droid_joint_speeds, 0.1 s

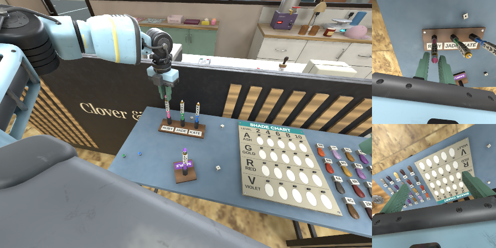R joints 130 58 -83 114 -69 108 -120, 399 -280 1179, 0 0 -100, 0 100 0, 110. L joints 131 40 -120 81 -70 78 30, 564 296 1032, 0 0 -100, -8 -100 0, 20. Torso joints 468. Base. Head 22 47. Camera 147 30 1386, 63 26 -73, 38 -92 0

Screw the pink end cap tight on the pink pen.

[-0.01, 0.00, 0.00, 0.00, -0.01, 0.00, -0.01, 0.00, 0.05, -0.07, -0.12, -0.05, 0.10, -0.05, 2.02, 0.82, 0.001, 0.000, 0.000, 0.00, 0.00, 0.00]
